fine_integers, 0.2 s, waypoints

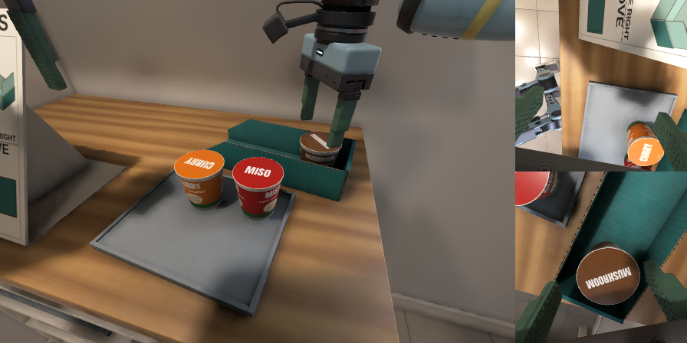R 588 -80 992, 0 3 -100, 95 32 1, 83. L 451 274 1083, 0 0 -100, 93 -37 0, 110. Base. Head 3 38. Camera 248 4 1159, 79 4 -62, 5 -100 0
58797,-7962,99244,-18183,-25433,-453,8281,45055,27449,108335,-26045,-17565,-4,11000,0,0,0,499,6636

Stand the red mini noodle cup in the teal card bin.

56033,-5266,100340,-20645,-23075,-1295,8681,45037,27446,108327,-26047,-17565,-7,11000,-1,1,-1,496,6635
